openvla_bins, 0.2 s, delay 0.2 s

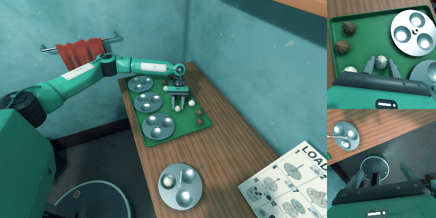R -46 295 281, 4 67 74, 16 73 -66, 110. L 82 -12 914, 0 96 28, -100 -2 6, 39. Base. Camera 706, -4 -67 -74

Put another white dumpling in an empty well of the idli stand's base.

128 128 128 128 128 128 255 128 124 101 128 128 128 80 128 128 128
